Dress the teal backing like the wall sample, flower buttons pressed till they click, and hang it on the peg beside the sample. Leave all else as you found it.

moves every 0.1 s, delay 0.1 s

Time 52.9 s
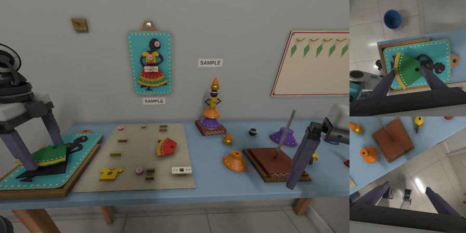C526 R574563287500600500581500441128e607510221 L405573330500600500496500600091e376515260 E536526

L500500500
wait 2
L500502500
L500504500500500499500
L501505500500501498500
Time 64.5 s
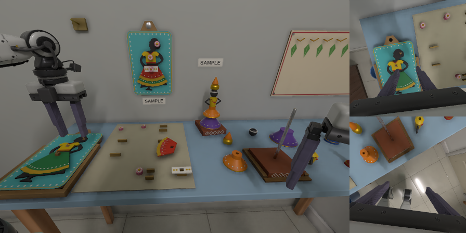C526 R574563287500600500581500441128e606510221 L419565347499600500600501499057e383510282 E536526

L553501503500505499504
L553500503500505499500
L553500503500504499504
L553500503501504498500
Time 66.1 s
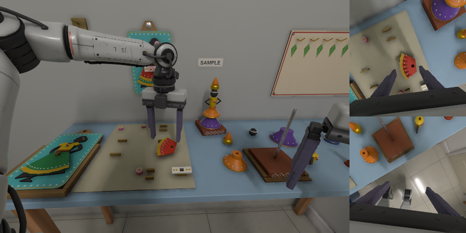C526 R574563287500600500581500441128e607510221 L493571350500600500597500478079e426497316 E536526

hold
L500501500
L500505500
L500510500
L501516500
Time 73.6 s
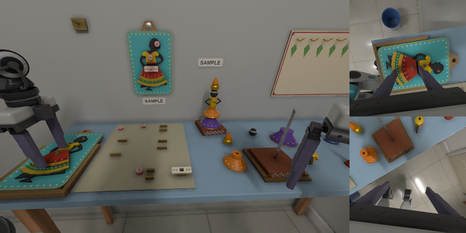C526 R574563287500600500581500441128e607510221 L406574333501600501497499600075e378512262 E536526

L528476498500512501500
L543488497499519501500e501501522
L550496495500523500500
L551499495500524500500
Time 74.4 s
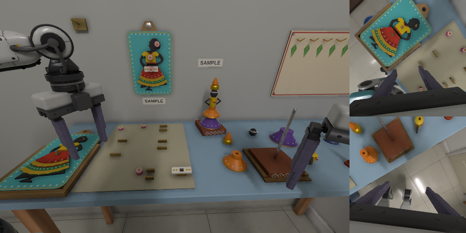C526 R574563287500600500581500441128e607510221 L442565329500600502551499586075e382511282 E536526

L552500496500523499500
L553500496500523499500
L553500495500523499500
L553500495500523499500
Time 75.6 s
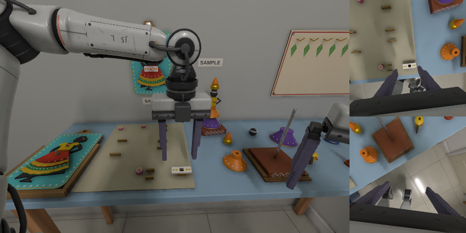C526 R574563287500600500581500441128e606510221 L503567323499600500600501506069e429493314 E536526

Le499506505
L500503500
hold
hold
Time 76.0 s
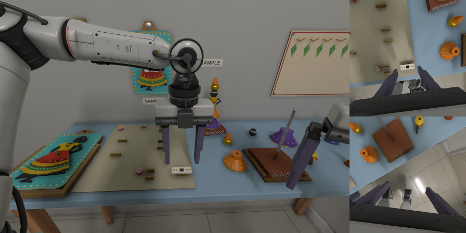C526 R574563287500600500581500441128e606510221 L505571322500600500600500504069e431496316 E536526

L500505501
L500511501
L500517501
L500520501
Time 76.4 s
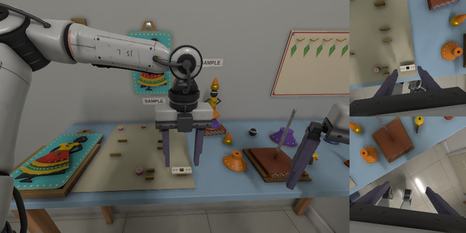C526 R574563287500600500581500441128e607510221 L505574323500600500600500504069e431497317 E536526

L500517500
L500512500
hold
hold
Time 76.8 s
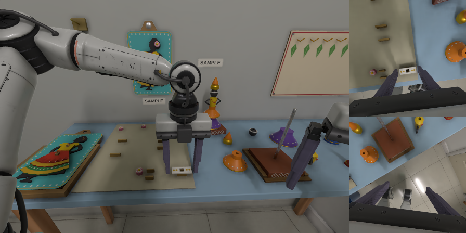C526 R574563287500600500581500441128e607510221 L505580323500600500600500504069e432498318 E536526

L500500500
L500500500500501500484
hold
hold
hold
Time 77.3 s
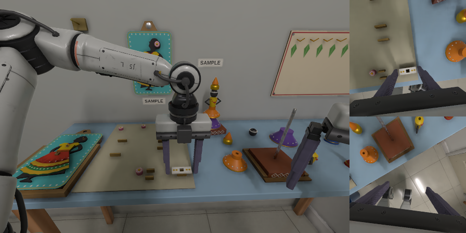C526 R574563287500600500581500441128e607510221 L505581323500600500600500503069e432498318 E536526

hold
hold
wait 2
L500493500
L500485501
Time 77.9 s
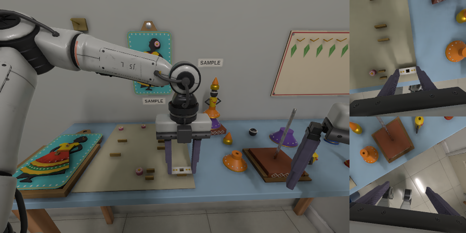C526 R574563287500600500581500441128e607510221 L505581323500600500600500503058e432498318 E536526

L498472501
L493464501e490495493
L477470502
L460482506
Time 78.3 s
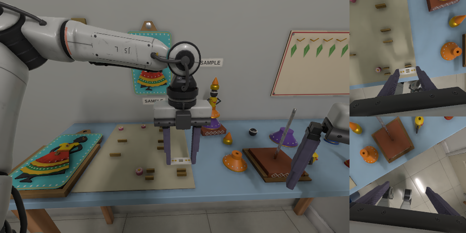C526 R574563287500600500581500441128e606510221 L504570323500600500600500503058e429496316 E536526

L449492507
L446497507e452529493
L445500508500499501500e454536493
L445501508e458541492
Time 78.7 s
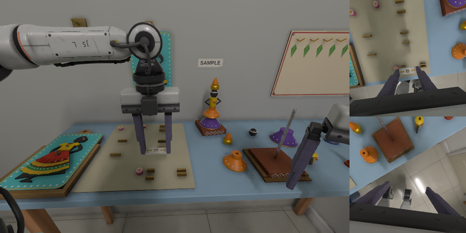C526 R574563287500600500581500441128e607510221 L484564326501600500600499503058e410504313 E536526

L445501508
L447501508
L461501506
L477501503
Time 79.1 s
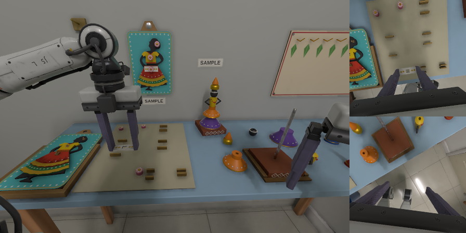C526 R574563287500600500581500441128e607510221 L461565329502600500600498504058e393524309 E536526

L484500502
L485500503e495506495
L486500503e492502491
L486499502e492498489
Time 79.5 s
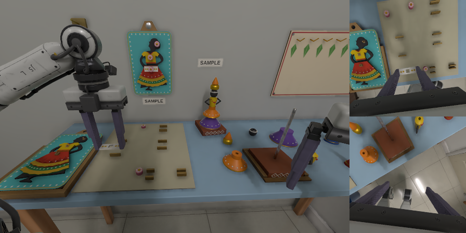C526 R574563287500600500581500441128e607510221 L452565331500600500600500504058e389531307 E536526

L486500502e491496487
L484500502e491496486
L480500502e491498485
L478500503e489495481
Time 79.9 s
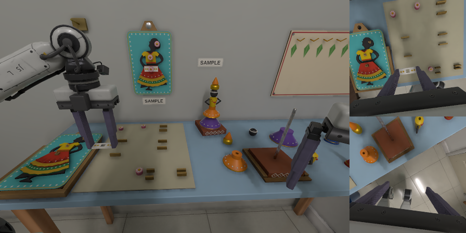C526 R574563287500600500581500441128e607510221 L447565332501600500600499504058e386531302 E536526

L477500503e489487476
L477500503e490483473
L470501504e490477465
L458501506e491470455
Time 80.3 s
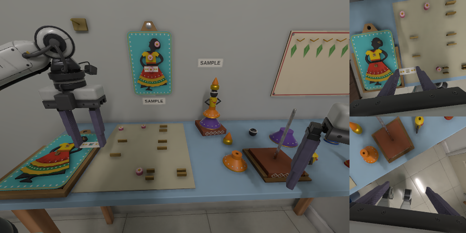C526 R574563287500600500581500441128e607510221 L437565333500600500600500504058e381526292 E536526

L448500507500500500500e495468452
L445499507e501471458
L451504507e501484472
L462514506
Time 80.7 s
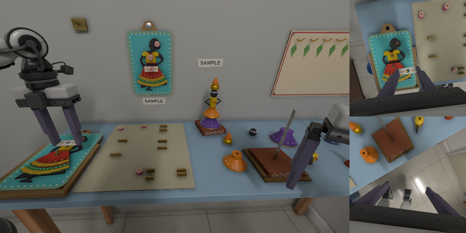C526 R574563287500600500581500441128e607510221 L416565336501600499600499504058e378514273 E536526

L476520504
L490518501
L498512500
hold
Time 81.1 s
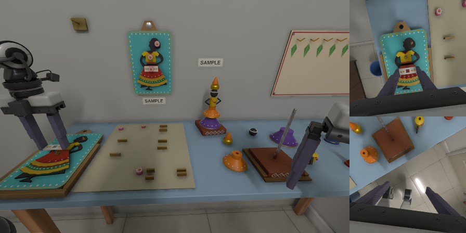C526 R574563287500600500581500441128e607510221 L404572338501600500600499504058e377514268 E536526

L500501500
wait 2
L500501500
L500503500
L500504500501501501500
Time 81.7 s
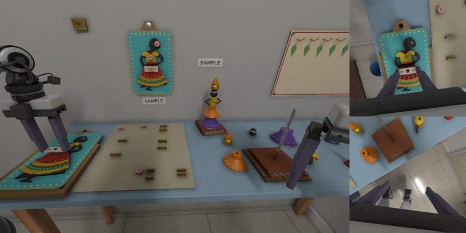C526 R574563287500600500581500441128e606510221 L404573338500600500600500504058e377515268 E536526

L500504500
L500504499
L500505499
L500505500
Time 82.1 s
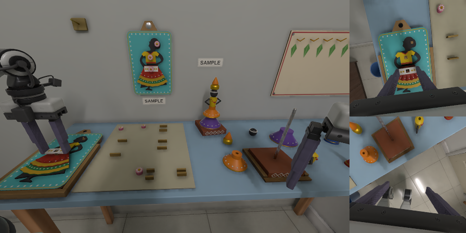C526 R574563287500600500581500441128e606510221 L404575337499600501600501503058e377515267 E536526

L500505500
hold
L500501500
hold
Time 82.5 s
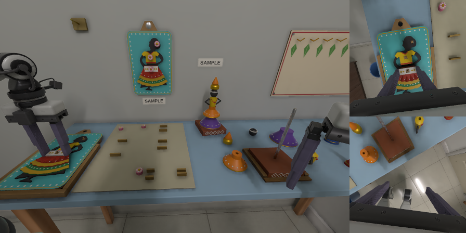C526 R574563287500600500581500441128e606510221 L404577337500600501600500503058e377515267 E536526

hold
L500501500500500500510
L500501500500500500509
hold
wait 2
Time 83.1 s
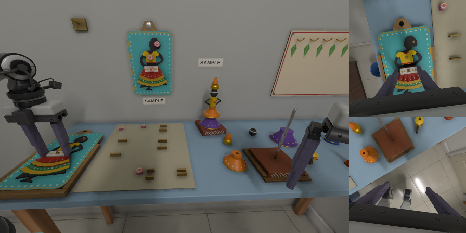C526 R574563287500600500581500441128e607510221 L404577337499600501600501503066e377515267 E536526

hold
L503497500
L503491500
L503481504500503500500
L506471509500508500500
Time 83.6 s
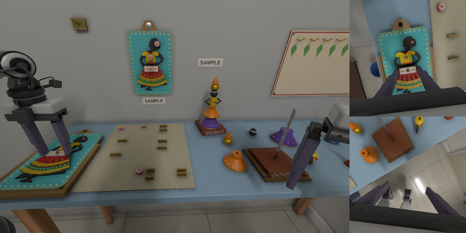C526 R574563287500600500581500441128e606510221 L405575337500600501600500503067e377515267 E536526

L513472519500518500491e507494525
L522484532500530500500e511495539
L528495541499537500485e515500549
L529500543500538500500e517508552
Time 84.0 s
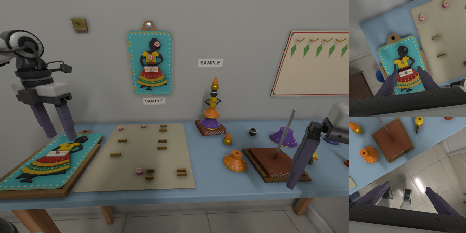C526 R574563288500600500581500441128e606510222 L410565346500600501597500476067e380513278 E536526

L527501540500537500481e518511547
L525501536500533500500e520504538
L522501533501530500500e524488528
L523500535501532500493e533472521
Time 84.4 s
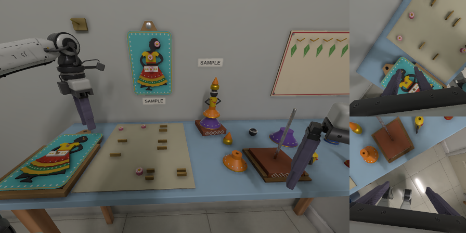C526 R574563287500600500581500441128e607510221 L422565362500600499571499430045e388515298 E536526

L527498540501536499500e542471525
L529502541501537499495
L527509538501534500500
L520514529501526500500
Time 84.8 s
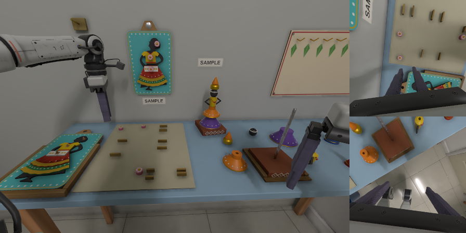C526 R574563287500600500581500441128e606510221 L433565378500600499528499404033e405505310 E536526

L510515516501514500500
L503511506
L500505501
hold
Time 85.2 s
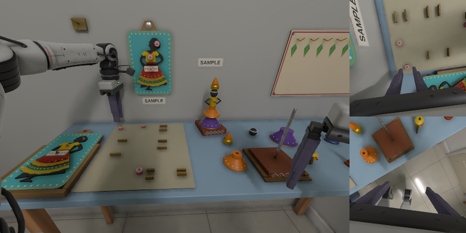C526 R574563287500600500581500441128e606510221 L438571386500600499503499400033e413507316 E536526

L500500500
hold
L500502500
L500506501501500499500
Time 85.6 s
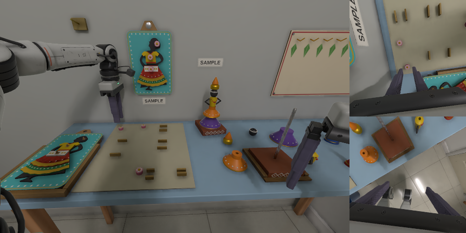C526 R574563287500600500581500441128e606510221 L438571386500600499504499400033e412507316 E536526

L500512501
L500518501
L500519501
L500516500
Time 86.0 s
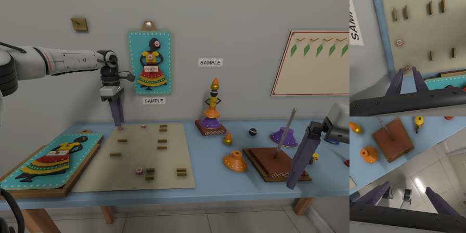C526 R574563287500600500581500441128e606510221 L438577386501600500504500400033e411509316 E536526

L500512500
L500510500
L500507500
L500503500
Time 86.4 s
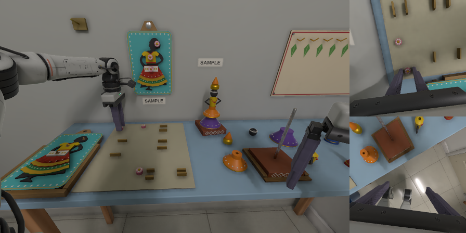C526 R574563287500600500581500441128e606510221 L438582386501600500504500400033e410510317 E536526

hold
L500500500500500500467
hold
hold
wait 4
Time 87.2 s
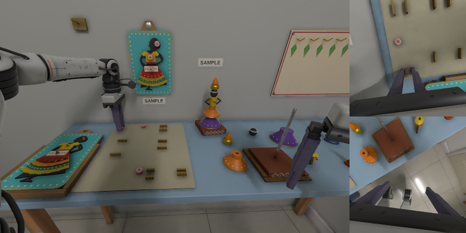C526 R574563287500600500581500441128e606510221 L438583386501600500504500400020e410511317 E536526

hold
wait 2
L500493500
L500484500
L500471500
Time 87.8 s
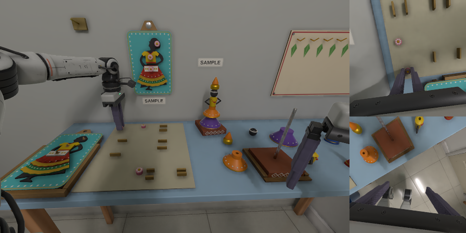C526 R574563287500600500581500441128e606510221 L438582386501600500504500400020e410510316 E536526

L497463497
L486466487
L474475476
L466487469
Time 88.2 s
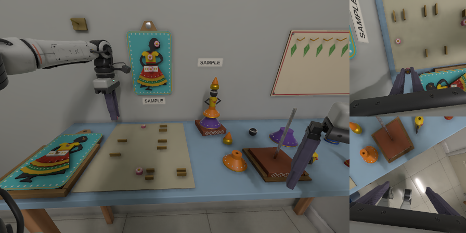C526 R574563287500600500581500441128e606510221 L434566383501600501504501400020e409506313 E536526

L463496466
L464502466499500501500
L467504468e470516473
L472510473e480501472
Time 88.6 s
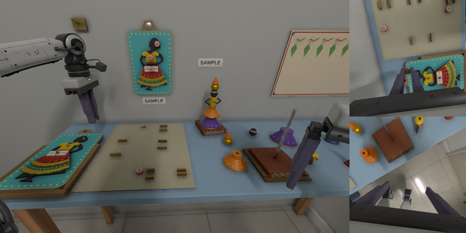C526 R574563287500600500581500441128e607510221 L421564371501600501504501400020e392513302 E536526

L478519480e487497476
L487524488
L494521495
L498514499
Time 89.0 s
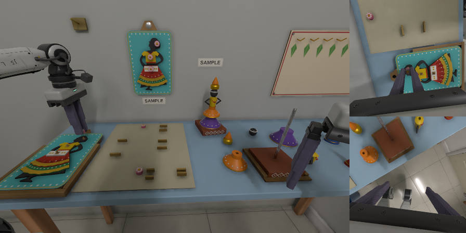C526 R574563287500600500581500441128e607510221 L411572362500600501504501400020e385514292 E536526

hold
L501501500500501500500
hold
hold
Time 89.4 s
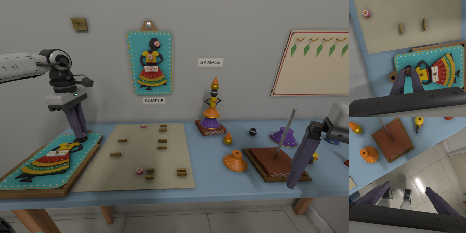C526 R574563287500600500581500441128e606510221 L411575361500600500503500400020e384515291 E536526

L500501500
L501503500500499500500
L501505500
L501505500
L500505500
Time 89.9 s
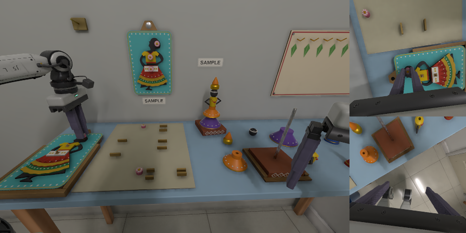C526 R574563287500600500581500441128e606510221 L411576361500600500503500400020e384516291 E536526

L500505500
L500506500
L500506500
L500508500
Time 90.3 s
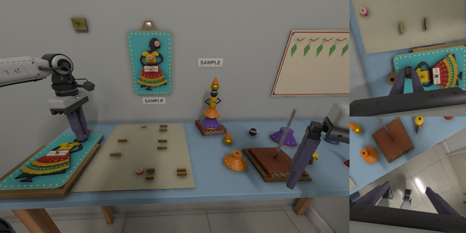C526 R574563287500600500581500441128e606510221 L411578362500600501504501400020e384516291 E536526

L500510500499500500500
L500512500
L501514500
L501515500
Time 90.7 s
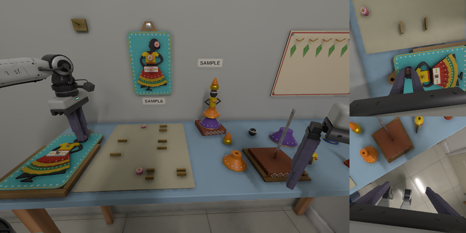C526 R574563288500600500581500441128e606510222 L411578362500600501504501400020e384516292 E536526

hold
L500513500
hold
hold
L500509500
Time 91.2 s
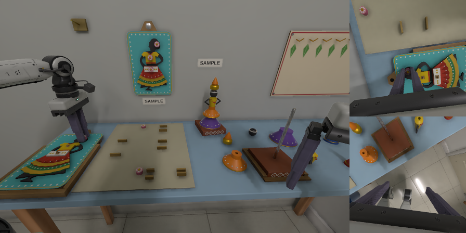C526 R574563288500600500581500441128e606510222 L411579362500600501504501400020e384516292 E536526

L500506500
L500503500
L500501500499500500510
L500500500499500500509
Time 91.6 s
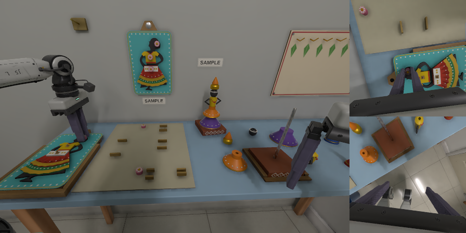C526 R574563287500600500581500441128e606510221 L411579362500600500504500400020e384516292 E536526

hold
hold
L500499500
L500494500
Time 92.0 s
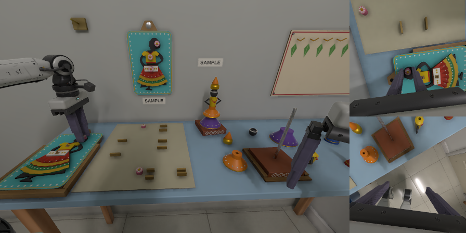C526 R574563287500600500581500441128e606510221 L411579361500600500504500400029e384516292 E536526

L501486500500501500500
L504474501500503500500
L509466504500508500500
L524473511500521500500
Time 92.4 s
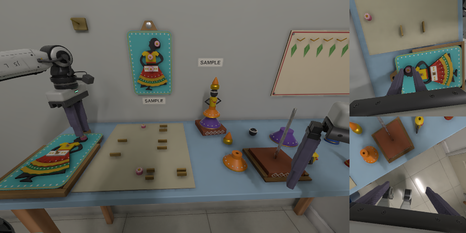C526 R574563287500600500581500441128e606510221 L413570362500600500500500400029e385515293 E536526

L539486518500534501503
L547496522500541501500
L549499523500543500500
L549500524500543500500
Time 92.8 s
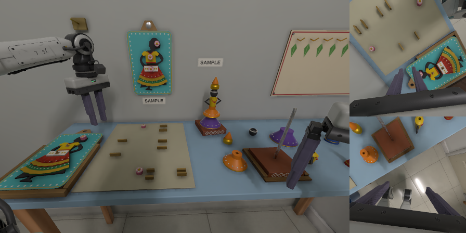C526 R574563287500600500581500441128e606510221 L429564369499600499452499412032e394511303 E536526

L550500524500543500500
L550500524500543499500
L549501523500543499500
L545507521500539499500
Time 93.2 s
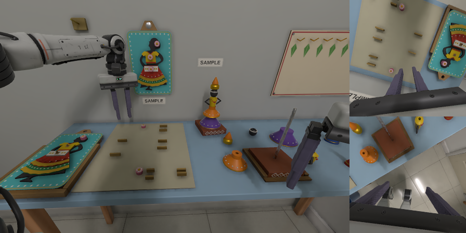C526 R574563287500600500581500441128e606510221 L450564379498600499409498459032e412504314 E536526

L537512518501532499500
L521515511501519499500
L508514504501507499500
L501508501
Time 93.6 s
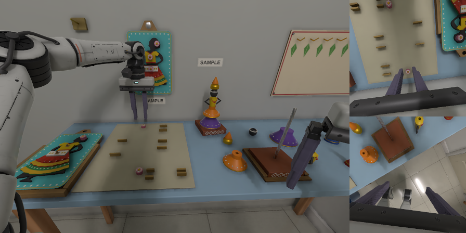C526 R574563287500600500581500441128e606510221 L463569385499600499400499497032e425505321 E536526

L500503501
L500500500500500500500
hold
L500501501
L500505504
L500509507
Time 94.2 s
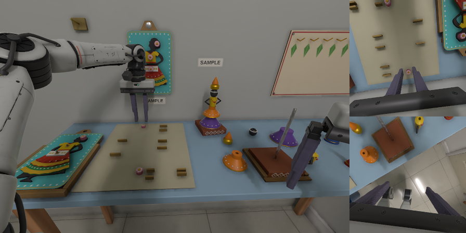C526 R574563287500600500581500441128e606510221 L464571386499600500400499497032e425506322 E536526

L500514509
L500517510500500499500
L500516506
L500514502
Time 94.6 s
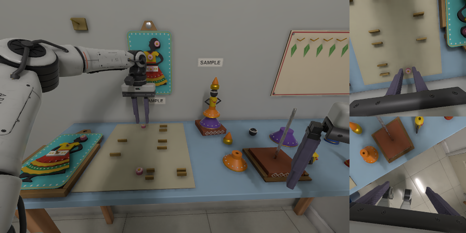C526 R574563287500600500581500441128e606510221 L464577389499600499400499497032e427508324 E536526

L500512500
L500510500
L500506500
hold
